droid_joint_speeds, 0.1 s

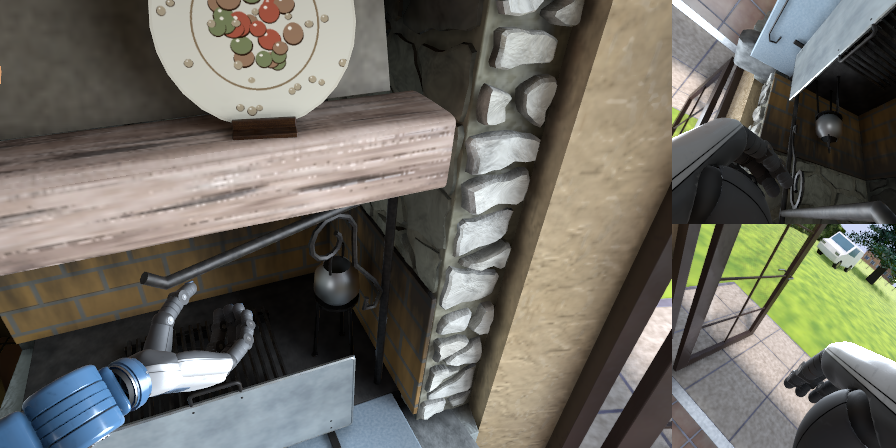R joints 96 22 -99 97 -123 74 -98, 796 31 1434, 0 0 -100, 100 0 0, 136, tips 21 -15 175, 30 148 177, 6 149 178, -18 150 173, -40 147 146. L joints -33 12 32 128 -13 -45 -101, 414 724 1281, 39 91 14, -56 12 82, 54, tips 21 -29 176, 30 -105 178, 6 -105 178, -18 -106 173, -39 -108 155. Torso joints 799. Camera 442 124 1834, 26 78 -57, 95 -32 0

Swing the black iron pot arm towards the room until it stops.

[0.00, 0.00, 0.00, 0.00, 0.00, 0.00, 0.00, 0.00, 0.000, 0.000, 0.000, 0.000, 0.000, 0.000, 0.000, 0.000, 0.000, 0.000, 0.000, 0.000, 0.000, 0.000, 0.000, 0.31, 0.07, -0.24, -0.21, -0.71, -0.63, -0.01, 0.60, 0.000, 0.000, 0.000, 0.000, 0.000, 0.000, 0.000, 0.000, 0.000, 0.000, 0.000, 0.000, 0.000, 0.000, 0.000, -0.003]
